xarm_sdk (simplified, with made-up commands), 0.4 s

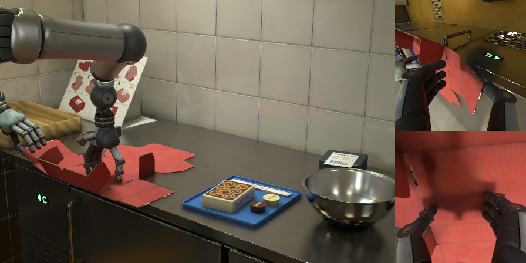R 537 -27 19, 0 1 -100, -1 100 1, 90, tips 0 -55 144, 23 52 146, 0 52 146, -23 53 146. L 456 227 56, 23 -63 -74, 7 77 -63, 55, tips 0 37 145, 23 -36 146, 0 -36 147, -23 -36 147. Base. Camera -558 -1325 632, 73 63 -28, 65 -76 0
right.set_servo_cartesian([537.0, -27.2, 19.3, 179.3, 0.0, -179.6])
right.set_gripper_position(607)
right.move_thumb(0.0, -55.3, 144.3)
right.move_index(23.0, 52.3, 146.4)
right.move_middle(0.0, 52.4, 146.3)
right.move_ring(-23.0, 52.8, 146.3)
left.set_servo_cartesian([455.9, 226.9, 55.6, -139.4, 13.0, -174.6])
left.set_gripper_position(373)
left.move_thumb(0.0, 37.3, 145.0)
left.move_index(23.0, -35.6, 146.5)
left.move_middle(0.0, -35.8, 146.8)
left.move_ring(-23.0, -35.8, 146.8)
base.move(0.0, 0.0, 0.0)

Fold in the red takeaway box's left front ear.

right.set_servo_cartesian([535.1, -29.1, 9.1, 180.4, -0.3, -179.7])
right.set_gripper_position(592)
right.move_thumb(0.0, -54.0, 144.7)
right.move_index(23.0, 51.9, 147.1)
right.move_middle(0.0, 51.9, 146.7)
right.move_ring(-23.0, 51.4, 146.6)
left.set_servo_cartesian([475.0, 183.5, 115.8, -149.9, 9.3, -177.5])
left.set_gripper_position(217)
left.move_thumb(0.0, 23.4, 142.5)
left.move_index(23.0, -29.2, 145.8)
left.move_middle(0.0, -29.3, 146.1)
left.move_ring(-23.0, -29.4, 146.1)
